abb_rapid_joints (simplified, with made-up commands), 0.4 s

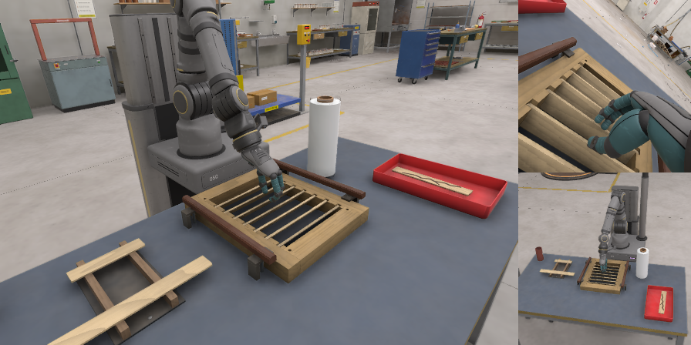R joints -5 3 -21 139 54 13 -57, 407 -50 57, -8 12 -99, 99 -11 -9, 20, tips 13 21 104, 21 55 106, 6 54 105. Torso joints 449. Base. Camera 859 -496 420, -66 61 -44, 69 72 -3
MoveAbsJ [-5.0,2.6,-21.2,138.7,53.8,13.5,-56.9], v10, fine, tool0;
g_MoveTo 20.5;
Set_thumb [13.3,21.5,104.3];
Set_index [21.0,55.0,105.9];
Set_middle [6.3,54.2,105.0];
Set_torso [449.2];
Set_base [0.0,0.0,0.0];

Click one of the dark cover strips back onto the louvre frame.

MoveAbsJ [-6.0,1.2,-22.0,137.7,45.2,14.6,-48.2], v30, fine, tool0;
Set_thumb [13.2,22.7,104.8];
Set_index [20.3,55.4,105.2];
Set_middle [5.3,56.0,105.5];
